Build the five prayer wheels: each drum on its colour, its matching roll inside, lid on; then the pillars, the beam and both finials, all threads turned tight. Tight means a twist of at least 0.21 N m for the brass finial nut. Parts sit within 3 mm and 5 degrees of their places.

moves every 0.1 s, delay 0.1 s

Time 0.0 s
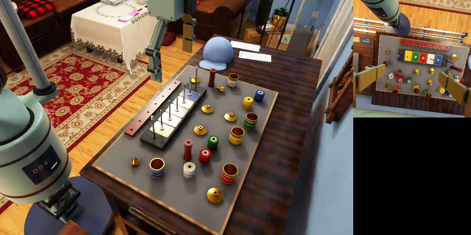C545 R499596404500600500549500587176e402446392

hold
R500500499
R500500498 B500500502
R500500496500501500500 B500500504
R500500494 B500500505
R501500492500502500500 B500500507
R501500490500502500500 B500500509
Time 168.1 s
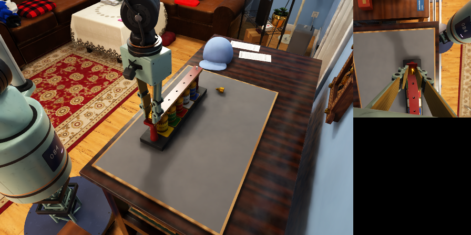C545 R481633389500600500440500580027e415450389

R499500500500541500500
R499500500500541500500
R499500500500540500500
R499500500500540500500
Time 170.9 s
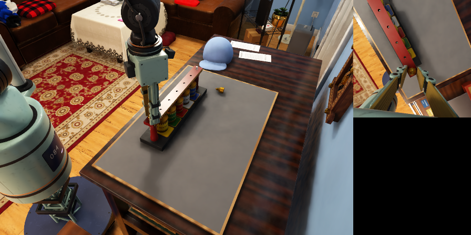C545 R481633389500600500556500417036e415450389

R500500500500460500500
R499500500500460500500
R500500500500460500500
R500500500500460500500
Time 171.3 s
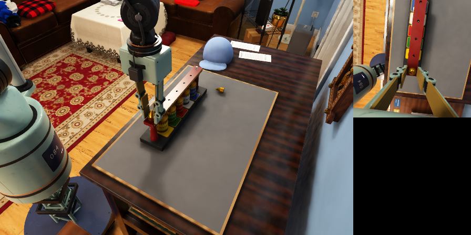C545 R481633389500600500593500464036e415450389

R500500500500460500500
R500500500500460500500
R500500500500460500500
R500500500500460500500
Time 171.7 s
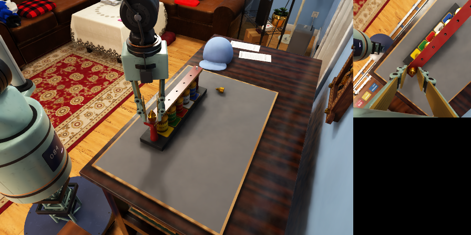C545 R481633389500600500597500524036e415450389

R500500500500460500500
R500500500500460500500
R500500500500460501500
R500500500500460500500
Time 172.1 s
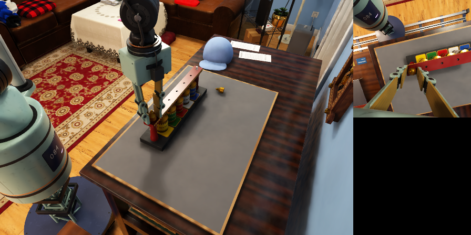C545 R481633389500600500566500575036e415450389

R501500500500460500500
R499500500500461500500
R500500500500461500500
R500500500500460500500
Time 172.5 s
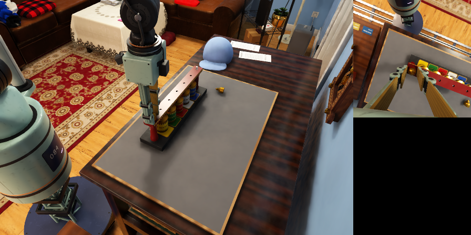C545 R481633389500600500512500599036e415450389

R500500500500460500500
R500500500500460500500
R500500500500460500500
R500500500500460500500
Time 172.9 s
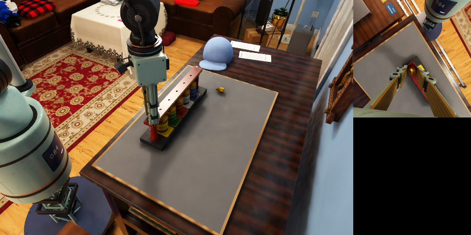C545 R481633389500600500453500588036e415450389

R500500500500460500500
R500500500500460500500
R500500500500460500500
R500500500500460500500
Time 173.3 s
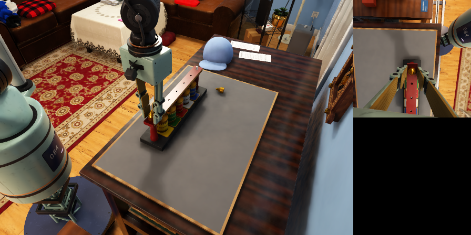C545 R481633389500600500411500545036e415450389

R500500500500460500500
R500500500500461500500
R500500500500461500500
R500500500500460500500
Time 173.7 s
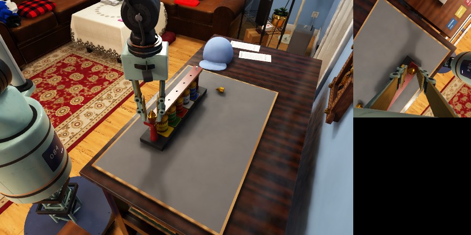C545 R481633389500600500401500487036e416450389

R500500500500460500500
R500500500500460500500
R500500500500464500482
R500500500500477500500
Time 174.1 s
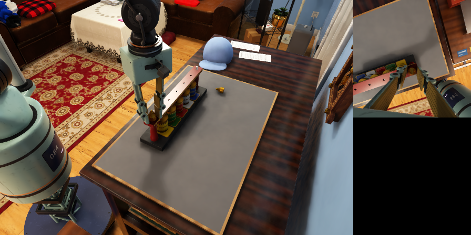C545 R481633389500600500430500429036e416450389

R500500500500491500500
R500500500
hold
hold
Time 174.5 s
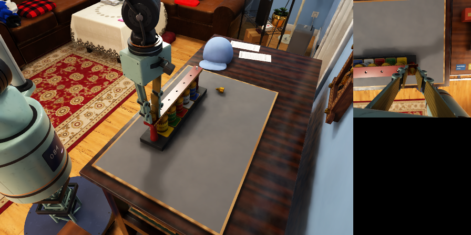C545 R481633389500600500436499423027e416450389

hold
hold
R500500500500517500500
R500500500500534500500
R500500500500540500500
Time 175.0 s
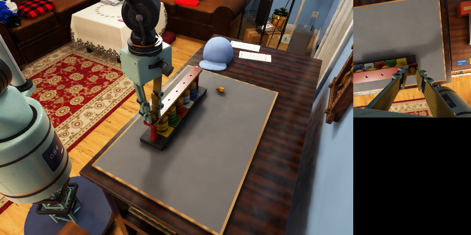C545 R481633389500600500419499441027e416450389

R500500500500540499500
R500500500500540499500
R500500500500541500500
R500500500501541500500
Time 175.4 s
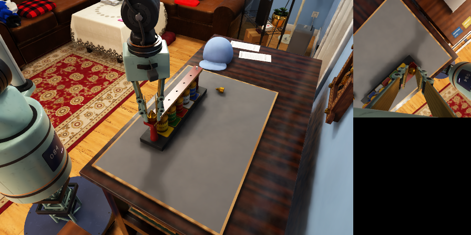C545 R481633389500600500400500499027e416450389

R499500500500540500500
R499500500500540500500
R499500500500540500500
R499500500500540500500
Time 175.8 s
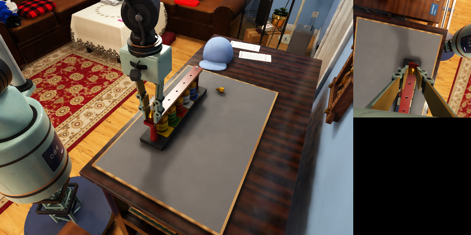C545 R481633389500600500417500556027e415450389

R499500500500540500500
R499500500500540500500
R499500500500541500500
R499500500500540500500
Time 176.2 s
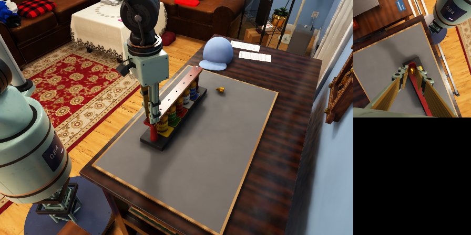C545 R481633389500600500465500594027e415450389

R499500500500540500500
R499499500500541500500
R499499500500540501500
R499499500500540500500
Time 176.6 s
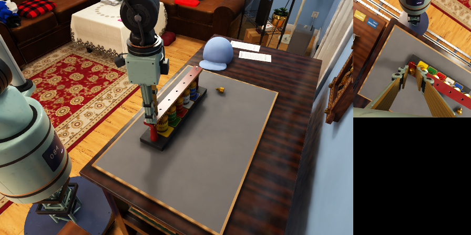C545 R481633389500600500525500597027e415450389

R499499500500540500500
R499499500500540500500
R499499500501540501500
R499499500501540500500
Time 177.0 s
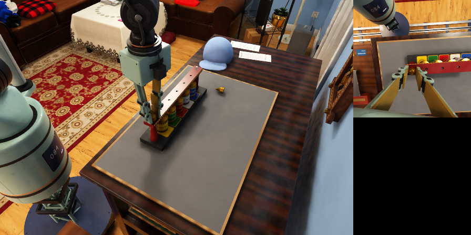C545 R481633389500600500576500565027e415450389

R499499500500541500500
R499499500500540500500
R500499500501540500500
R500499500501540500500
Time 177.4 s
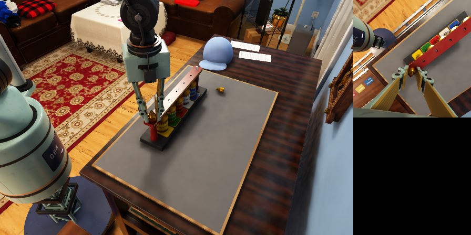C545 R481633389500600500600500510027e415450389

R500499500500540500500
R500499500499540500500
R500499500500541500500
R500499500500540500500
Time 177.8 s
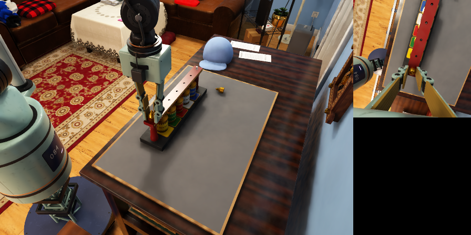C545 R481633389500600499587500451027e415450389

R500499500501540500500
R500499500500540500500
R500499500500540500500
R500499500500539500510
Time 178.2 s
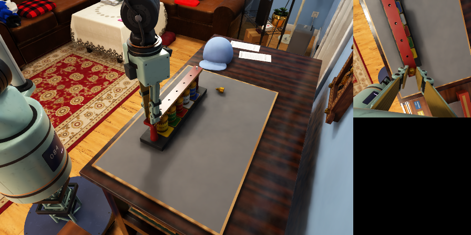C545 R481633389500600500544500410027e416450389

R500499500500525500509
R500499500500506500500
R500500500500484500500
R499500500500468500500
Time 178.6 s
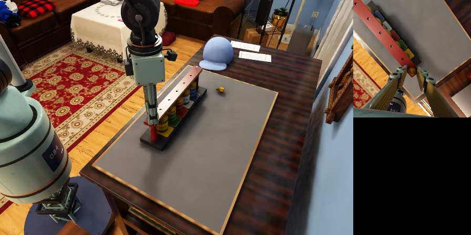C545 R481633389500600500532500405036e415450389

R500500500500460500500
R500500500500459500500
R500500500500460500500
R500500500500460500500
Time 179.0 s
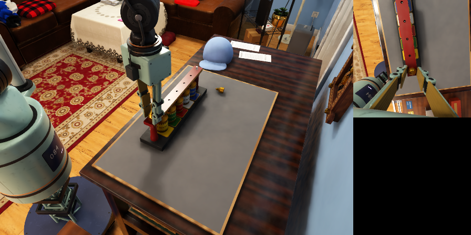C545 R481633389500600500580500440036e415450389

R500500500500460500500
R500500500500460500500
R500500500500460500500
R500500500500460500500
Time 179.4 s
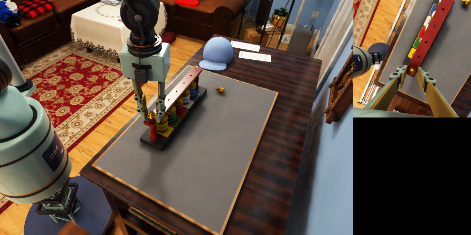C545 R481633389500600500600500497036e415450389

R500500500500459500500
R500500500500459500500
R500500500500460500500
R500500500500460500500
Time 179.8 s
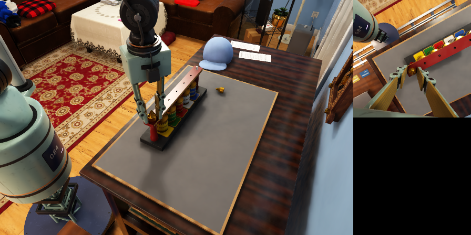C545 R481633389500600500583500555036e415450389

R500500500500460500500
R500500500500460500500
R500500500500460500500
R500500500500460500500
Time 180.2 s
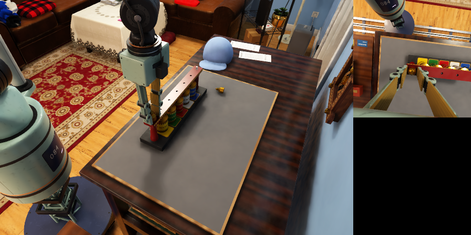C545 R481633389500600500537499593036e415450389

R500500500500460500500
R500500500499460500500
R500500500499460500500
R500500500500460500500
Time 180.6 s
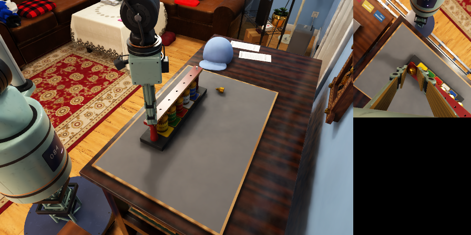C545 R481633389500600500469500595036e415450389

R500500500500460500500
R500500500500460500500
R500500500500460500500
R500500499500460500500
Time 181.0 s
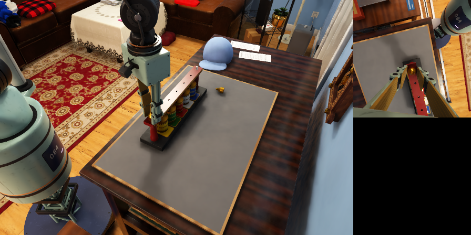C545 R481633389500600500420500560036e415450389

R499500500500460500500
R500500500500460500500
R500500500500460500500
R500500500500460500500
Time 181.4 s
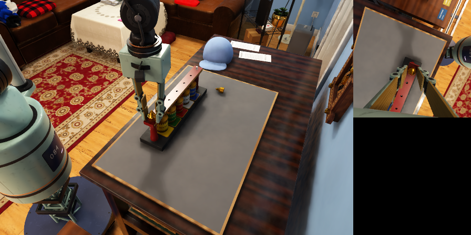C545 R481633389500600500400500504036e415450389

R500500500500460500500
R500500500500460500500
R500500500500460500500
R500500500500460500500
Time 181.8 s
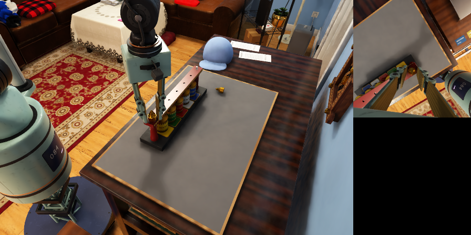C545 R481633389500600500412500453036e415450389

R500500500500460500500
R500500500500460500500
R500500500500460500500
R500500500500463500482
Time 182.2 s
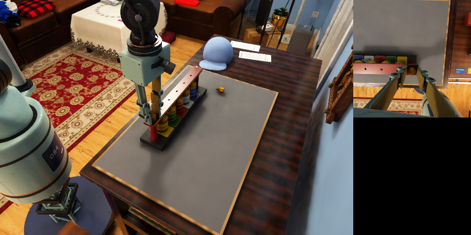C545 R481633389500600500462500408036e415450389

R500500500500477500500
R500500500500491500500
hold
hold
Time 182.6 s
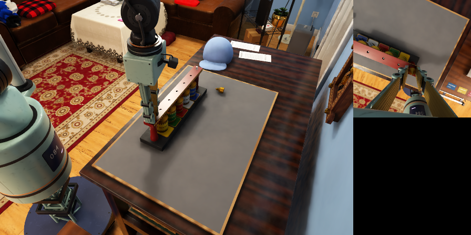C545 R481633389500600500476500403027e415450389

hold
hold
R500500500500518500500
R500500500500535500500
R500500500500540500500
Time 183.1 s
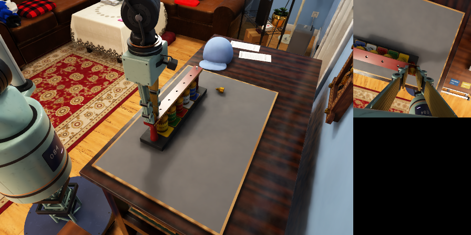C545 R481633389500600500451500413027e415450389

R500500500500540500500
R500500500500540500500
R500500500500541500500
R500500500500540500500
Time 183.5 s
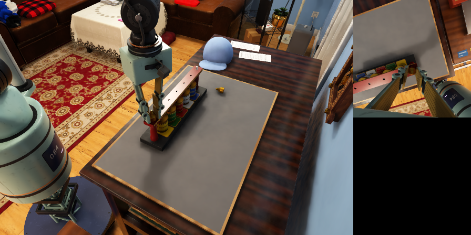C545 R481633389500600500410500457027e415450389

R500500499500540500500
R500500499500540500500
R500500500500541500500
R499500500500541500500
